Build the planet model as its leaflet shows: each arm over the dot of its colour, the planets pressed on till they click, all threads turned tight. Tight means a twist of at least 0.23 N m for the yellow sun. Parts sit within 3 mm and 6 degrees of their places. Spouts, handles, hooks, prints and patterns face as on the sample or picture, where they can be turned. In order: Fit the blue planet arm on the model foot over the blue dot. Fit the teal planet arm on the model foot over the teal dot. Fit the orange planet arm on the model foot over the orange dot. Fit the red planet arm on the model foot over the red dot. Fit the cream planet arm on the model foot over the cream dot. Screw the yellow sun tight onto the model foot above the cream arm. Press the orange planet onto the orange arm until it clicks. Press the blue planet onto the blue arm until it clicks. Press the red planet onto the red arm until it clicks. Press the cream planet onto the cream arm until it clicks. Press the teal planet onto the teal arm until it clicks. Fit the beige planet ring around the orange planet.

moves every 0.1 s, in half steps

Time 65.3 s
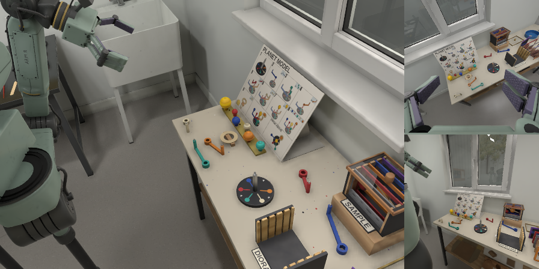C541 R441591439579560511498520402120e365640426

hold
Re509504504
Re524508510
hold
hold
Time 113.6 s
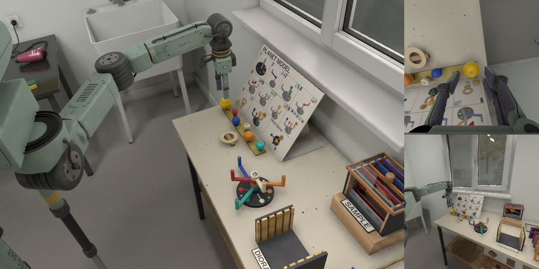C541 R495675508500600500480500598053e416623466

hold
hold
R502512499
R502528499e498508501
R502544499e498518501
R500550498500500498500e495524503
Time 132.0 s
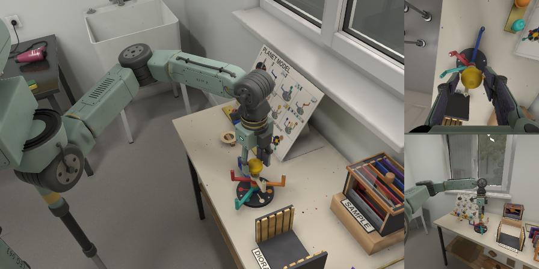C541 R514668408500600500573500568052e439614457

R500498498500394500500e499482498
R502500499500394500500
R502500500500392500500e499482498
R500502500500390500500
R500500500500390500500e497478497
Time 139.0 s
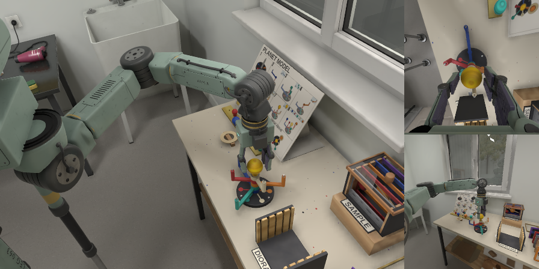C541 R515669408500600500594500534052e439616457

R500500500500394500500
R500500500500392500500e496482499
R500500498500392500500
R500500500500392500500e496482499
R500500500500392500500
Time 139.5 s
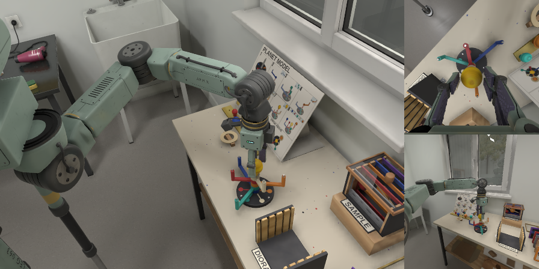C541 R515669408500600500524500597052e439612457

R500500500500392500500e496482499
R500500500500390500500
R500498500500390498500e497480497
R500500500500390498500
R500500500500392500500e497476495
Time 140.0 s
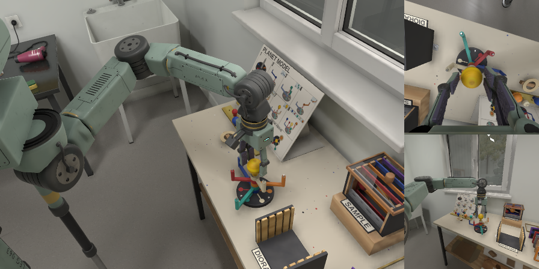C541 R515669408500600500432500573052e438607456

R502500500500390500500
R502500500500392500500e497476495
R500500500498394500500
R500500502498394500500e495476495
R500500502500390500500
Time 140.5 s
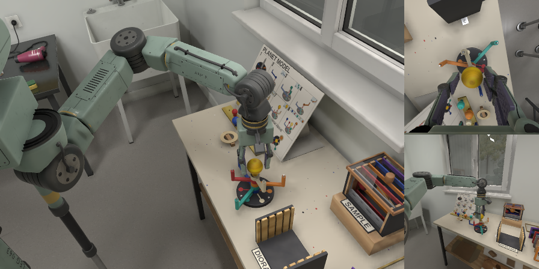C541 R515669408500600500401500483052e437601455

R500500500500390500500
R500498500500398500481e498472491
R500500500500430500500
R500500500500468500500
hold
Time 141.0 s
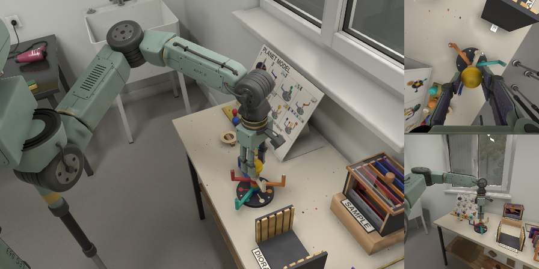C541 R515669408500600500429500429042e437596453

hold
hold
hold
R502502500500522500500
R502502500500548500500
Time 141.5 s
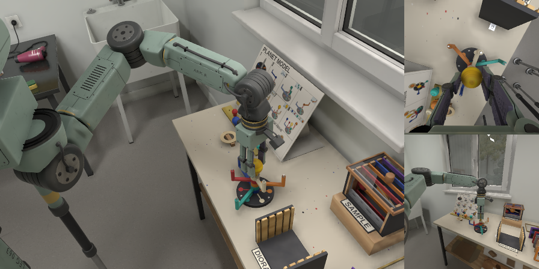C541 R515669408500600500423500436042e437596453

R502502500500578500500e501518506
R502502500500600500500
R502502500500610500500
R502502500500612500500e502524507
R502502500500612500500
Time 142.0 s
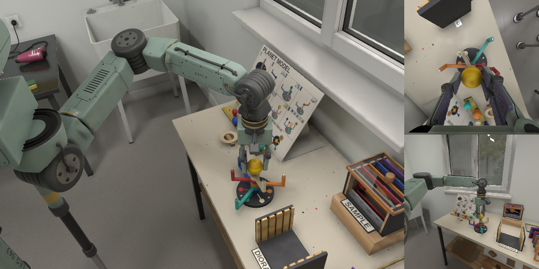C541 R515669408500600500402500518043e438602455

R502502500500616500500
R502502500500620498500e501524506
R500500500500622498500
R502500500500622498500e501520504
R500500500500622500500
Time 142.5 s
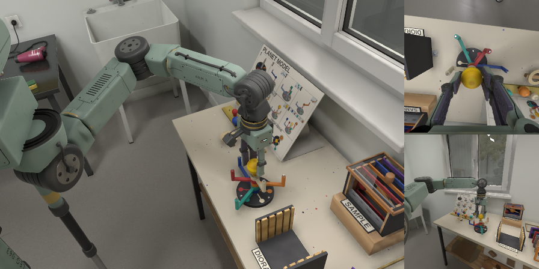C541 R515669408500600500461500592042e438608456

R502500500500620500500e503520503
R498500500500622500500
R502500500500622500500e504516501
R500500500502622500500
R502500500500622500500e504518501
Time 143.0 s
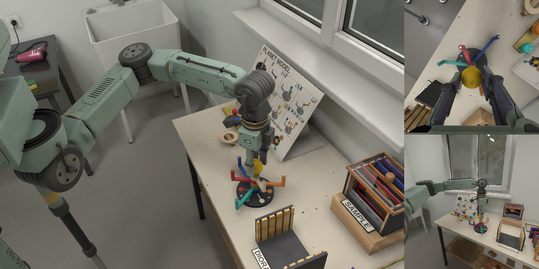C541 R515669408499600500557500582043e439613457

R500500502500618498500
R500500500500622498500e500512502
R500500502500622498500
R500500500500622500500e504512499
R500500502501620502500
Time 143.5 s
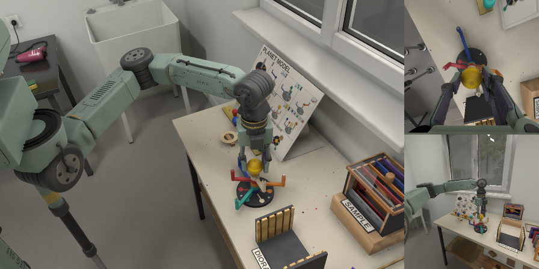C541 R515669408500600499600500497043e439617457

R500500500502620500500e504512499
R500500502500622498500
R500500500500622500500e502512500
R500500500500620500500
R498500500500622500500e500504500
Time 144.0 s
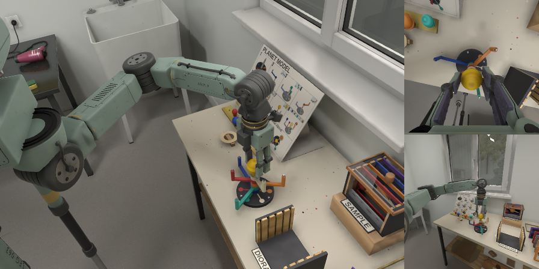C541 R515669408501600500551500414043e440620457

R496500499500624502500
R498500501500622500500
R502500500500614500500e500506500
R498500501502600500500
R501500502500574500500
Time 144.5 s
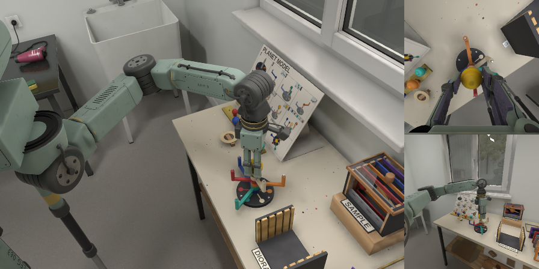C541 R515669408500600500465500406042e440622457

R500500502502546500500
R497500503502524500500
hold
hold
R499500504500506500511
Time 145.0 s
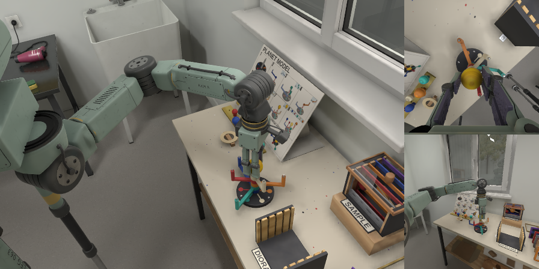C541 R515669408500600500454500411042e440623457

hold
hold
hold
hold
R500498498
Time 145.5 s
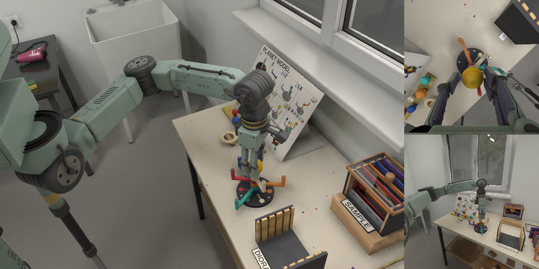C541 R515669408500600500451500413053e440623457

R500496498
R500496500
R500494500
R500482500
R500468500
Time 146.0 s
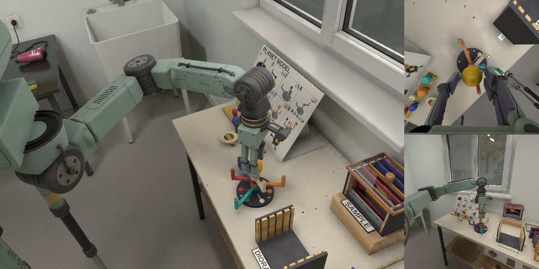C541 R515666408500600499451500413053e440622457

R499458506502498500500
R499458514502496499496
R499466531502488492500e477478509
R497480553505476489500
R496496577507464481500
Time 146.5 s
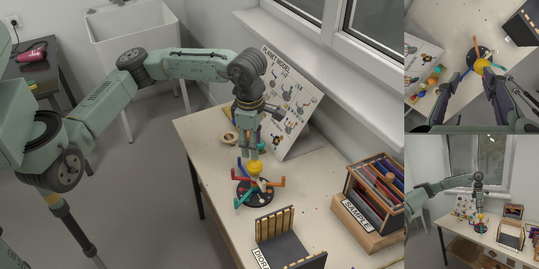C541 R514658417506600503463505407049e436617459

R494510591506456475500
R493522603503450470500e408524533
R495528604502448467500
R493532603500448467500
R494536601498450467500
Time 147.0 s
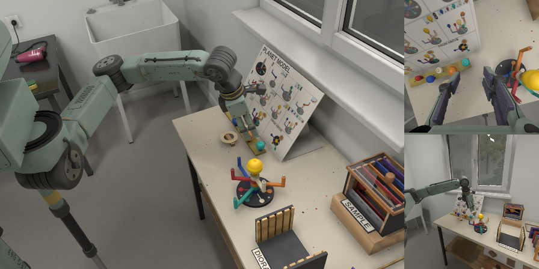C541 R513664444531594513511510401049e414625466

R494542593496454466500e418558509
R496546583495458468500
R496548565496468474500
R497548545496478483500
R499542520498490491500
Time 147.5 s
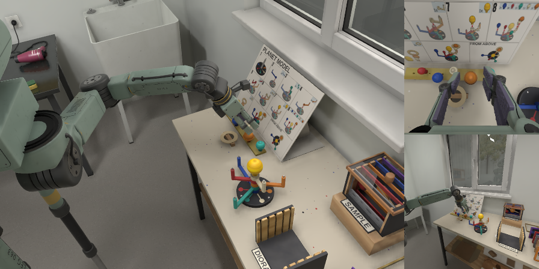C541 R512677461546586520541500409049e398640467

R500534508
R500518500
hold
hold
R500500500
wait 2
R500512500
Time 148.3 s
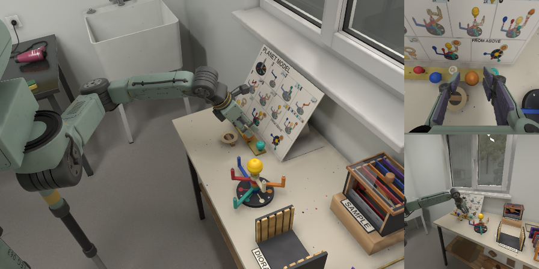C541 R512680461546586521541500409049e396643466

R499524498
R499538498500500498500
R498544500
R500536502
R500524500500498500480
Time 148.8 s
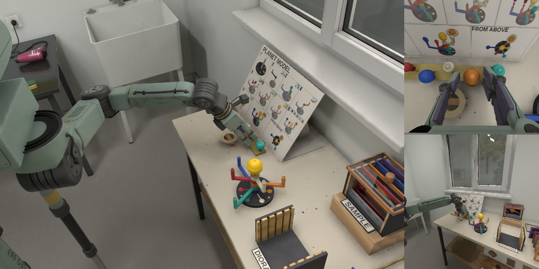C541 R512689461547586521541500409049e395648465

R500512500
hold
R500504500
hold
hold
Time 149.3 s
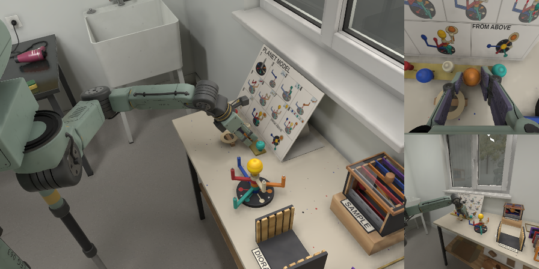C541 R512690461547586521542500409038e395649465

hold
hold
R500486500
R500470498
R507456487500502500500
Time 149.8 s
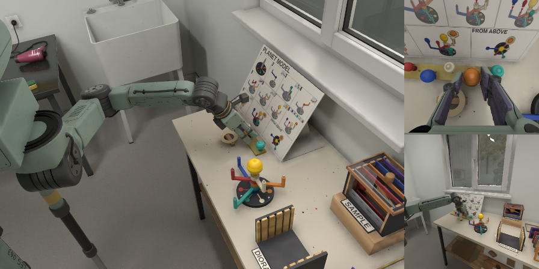C541 R512687461547586521542500409037e395648465

R515450473500504500500
R526450453500506500500e537462507
R537454433500510500500e552464505
R545460418500512500500
R549464411500512500500
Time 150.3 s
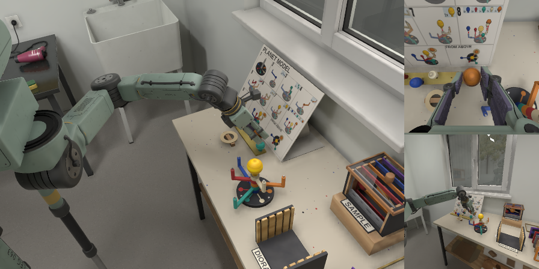C541 R521674445548586517534500406037e407640466

R552468404500512500500
R552472404500512500500
R552476404500512500500
R552478404500512500500
R548484413500512498500e574478475
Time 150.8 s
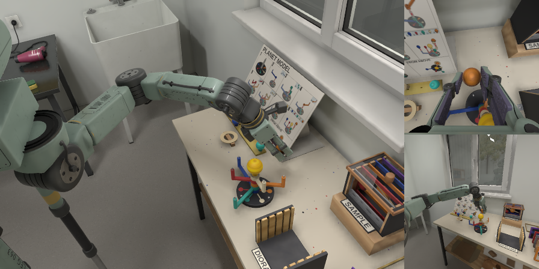C541 R535668419549586512524500403037e429635462

R542490420500510498500
R527502449
R514510475
R506510493
R500504498498500500500
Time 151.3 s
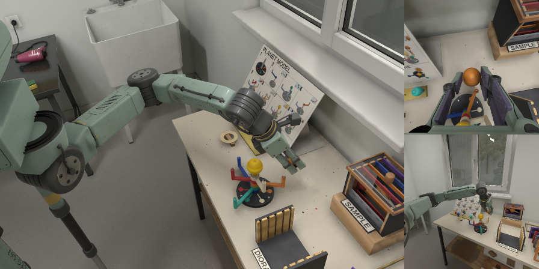C541 R540669409550586511521500402037e439633458

hold
hold
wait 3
R493500496
R482500489
R474502481
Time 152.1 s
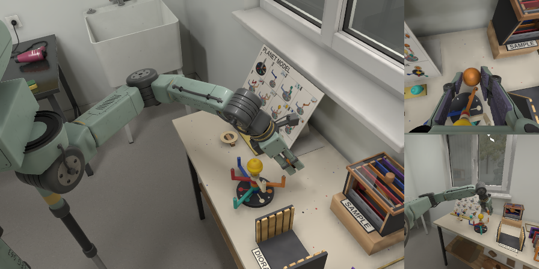C541 R538668408551586511521500402037e438634458

R468504478
R473506483
R484506490
R495508495
R499508498
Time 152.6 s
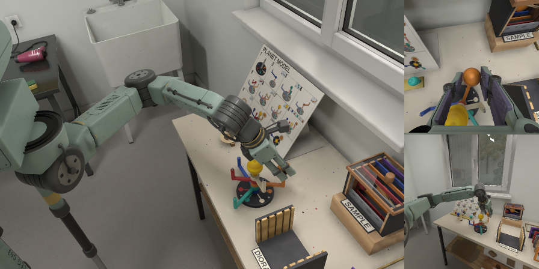C541 R532670405550586511521500402037e437635459

R500508500
R500508500
R500510500
R500510500
hold
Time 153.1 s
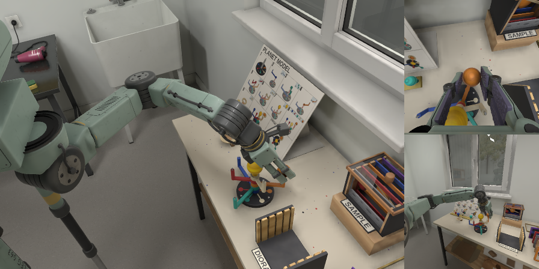C541 R532672405550586511521500402037e436636459

hold
hold
R500500502
R501502504
R503510503
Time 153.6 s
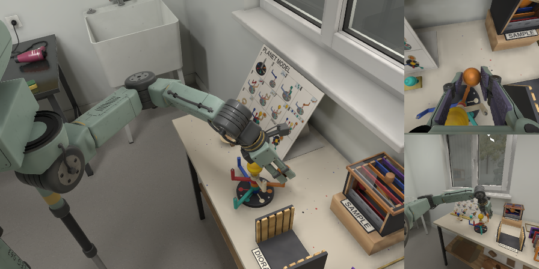C541 R533673405551586510521500402037e436636459

R504516501
R502520500
R504524501
R504528499500500502500
R504528499
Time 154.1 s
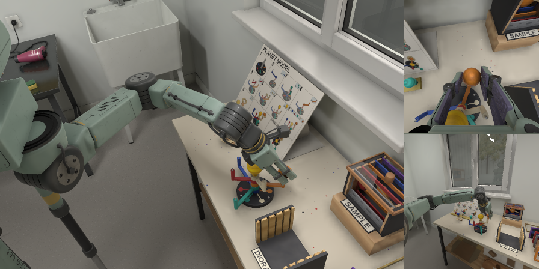C541 R533674405552585512521501402037e436637459

R502528500
hold
hold
R500516500
R498504500
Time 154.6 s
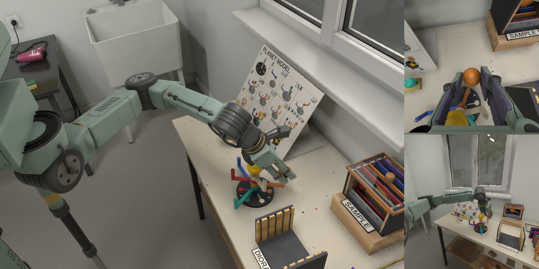C541 R533674405552585512521501402037e436637459

R496492499
R494484501
R494484501
hold
hold
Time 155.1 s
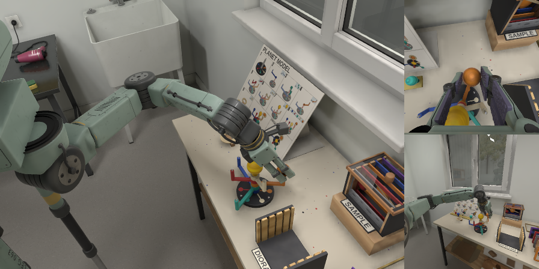C541 R532672405550586510521500402037e436636459

hold
R502500500
R502502500
hold
R502502500500500498512
R502500500
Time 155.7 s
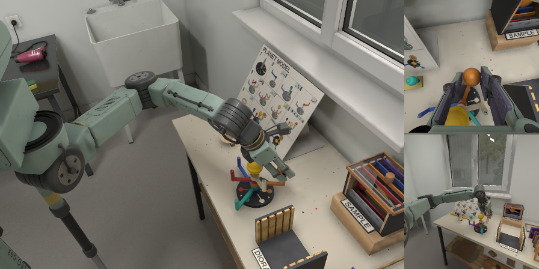C541 R533672405550586511521500402039e436636459

hold
R500498498
R500494500
R500482500
R500470502
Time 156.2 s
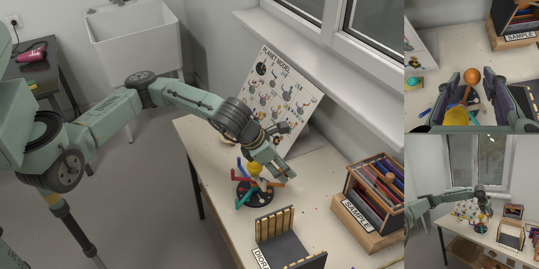C541 R533670405551586511521500402049e436635459

R497458503
R493454513500500502489
R485462535500496502500e477474511
R477476560500494500500
R470494581500490500500
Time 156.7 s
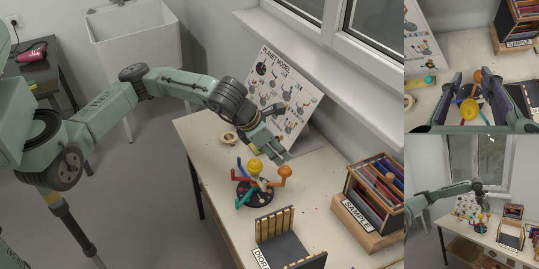C541 R530660413550586512523500403038e431630461

R465508592500488502500
R461512600500486502500
R460516595500486502500
R461520600500484502500
R462522598501484502500e434510511
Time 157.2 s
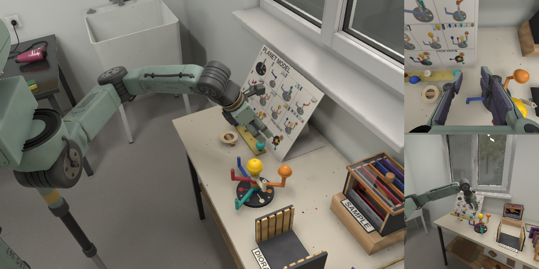C541 R520664438547586517535499406038e413635466

R462522596502484500500e436508507
R462522598500484500500
R462522598500486500500
R460524597502486500500
R462526596502484500500
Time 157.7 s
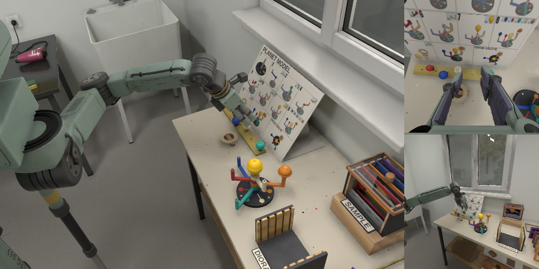C541 R510670464544586524547500412038e397639467

R463528592500486500500
R467532583500490500500
R473532570502492500500e466512496
R485530537
R494526515
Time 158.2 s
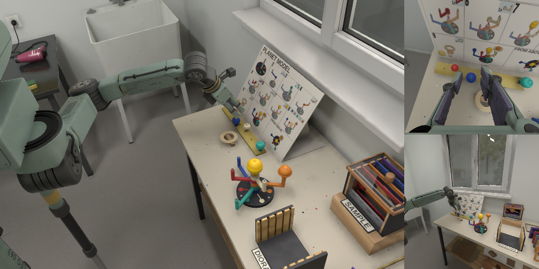C541 R502678483542586528555500416038e388643466

R500514502
R500504500
hold
hold
hold
R500512500
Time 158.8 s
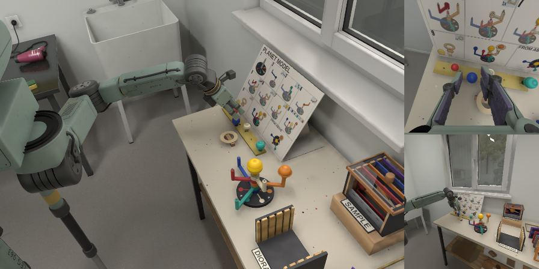C541 R502680483542586528555501416038e388644465

R500524500499500498500
R500538500
R500542498
R500534500
R500524500500500500480
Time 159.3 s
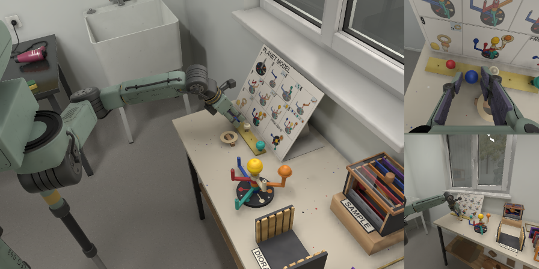C541 R503689483543586528555500416038e387649464

R500514500
R500508500
hold
hold
hold
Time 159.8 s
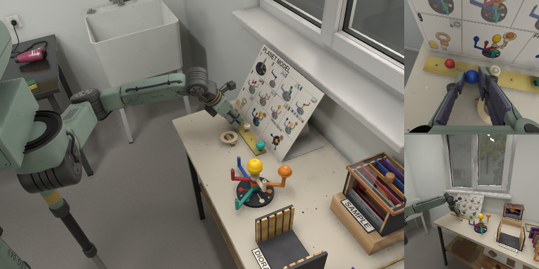C541 R503690483543586528555499416028e387650464

hold
R500488500
R499474498
R502464484
R505464464500502500500
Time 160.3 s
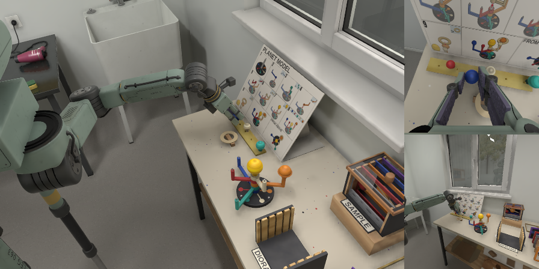C541 R503685481543586528555500416028e387648465

R509466436500504500500
R511466414500506500500
R512468400500508500500e525480506
R513472396500508502500e535478507
R514474394500508502500e542480506
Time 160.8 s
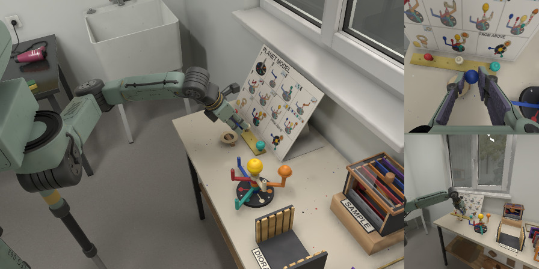C541 R506676454544586525549500413028e395643466

R515478399498506500500
R512486408498506500500
R511494420
R507504448500504500500
R504512474500502500500
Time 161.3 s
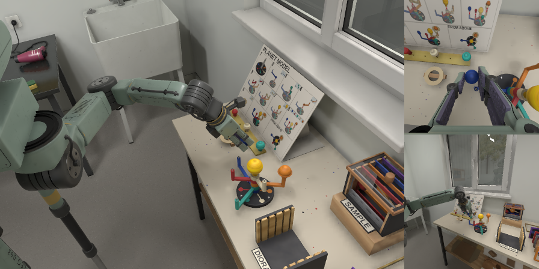C541 R508674437545586523546500411027e403642466

R502510492
hold
hold
hold
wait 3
R491500494
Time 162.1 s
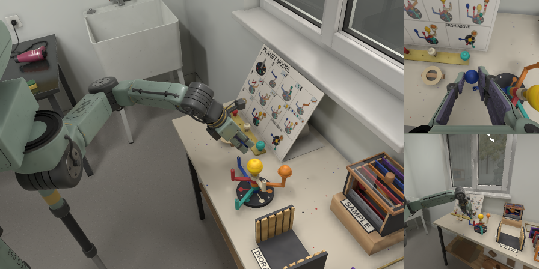C541 R508675437545586523546500411027e404643466

R485500486
R480502481
R479504478
R481506483
R488508489
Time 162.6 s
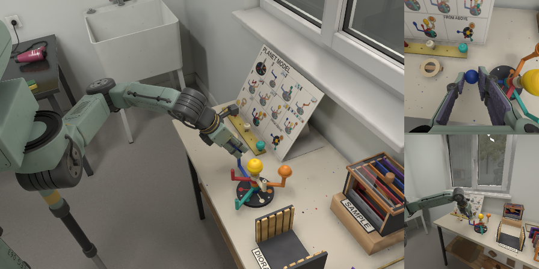C541 R503676432545586523546500411027e401644466

R495508495
R500506500
R501506502
R500508500
R500508500
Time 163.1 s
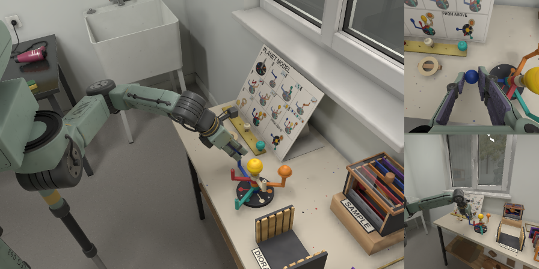C541 R503678432545586523546500411027e401645466

R500508500
R500506500
hold
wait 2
R502502500
R502508500
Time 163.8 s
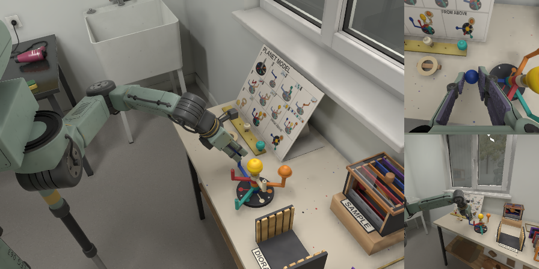C541 R503679432545586523546500411027e401645466

R501514502
R501520502500500500500
R501524502
R501526502
R501528502
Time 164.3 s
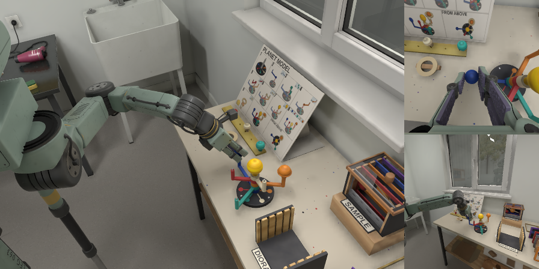C541 R503680432547585523546499411027e400646466

hold
hold
R502518500
R502508500
R500498498
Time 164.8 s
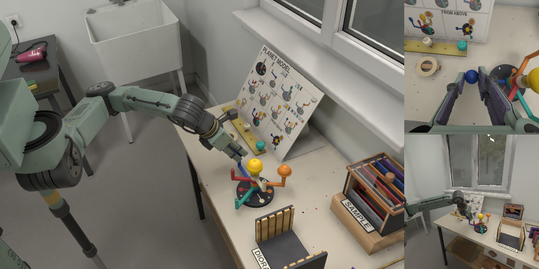C541 R503680432546586523546499411027e400646466

R500490498
R500490498
R500492500
hold
hold
R500500502
